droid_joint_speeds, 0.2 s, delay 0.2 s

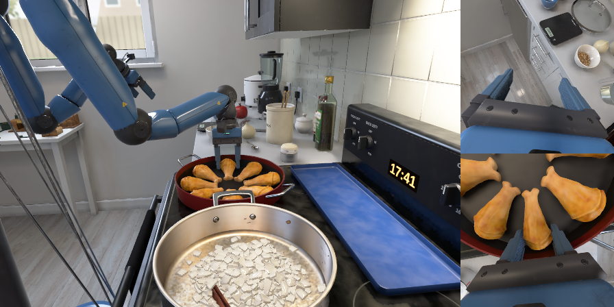R joints 6 18 85 -8 -109 -52, 515 -289 26, -13 -12 -98, -69 72 0, 54. L joints -5 4 132 -9 -94 -170, 537 213 219, 66 10 -75, 16 -99 0, 94. Torso joints 801. Base. Camera -132 -892 388, 69 63 -34, 67 -75 -3

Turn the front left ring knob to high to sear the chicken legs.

[0.00, -0.01, 0.01, 0.00, 0.00, 0.00, 0.27, 0.00, -0.01, 0.01, 0.00, 0.00, 0.00, 0.00, 0.000, 0.000, 0.000, 0.00]
